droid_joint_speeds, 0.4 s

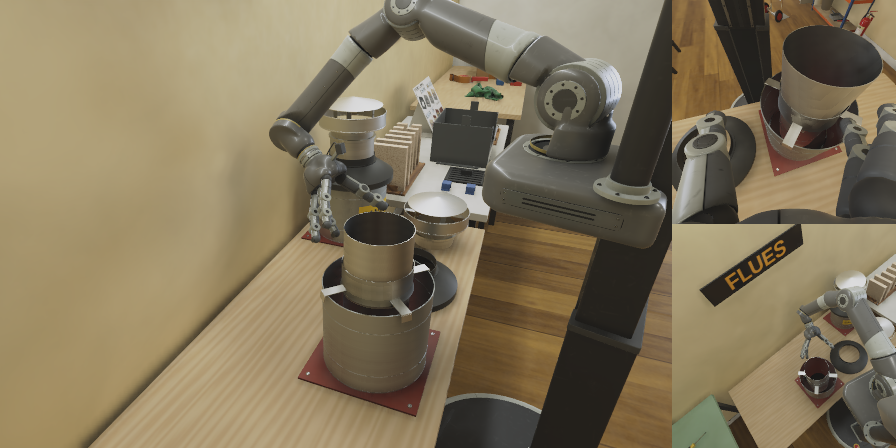R joints 9 65 27 83 -40 107 -98, 448 129 324, -81 9 -58, 11 99 0, 152, tips 0 -92 176, 30 120 161, 0 90 178, -30 120 161. Torso joints 944. Camera -60 932 809, 51 -72 -47, -82 -58 0

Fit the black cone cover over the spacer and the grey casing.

[0.14, 0.06, -0.16, -0.12, -0.34, 0.12, -0.46, 0.00, 0.000, 0.000, 0.000, 0.000, 0.005, -0.003, 0.000, 0.000, 0.000, 0.000, 0.006, -0.005, 0.000]
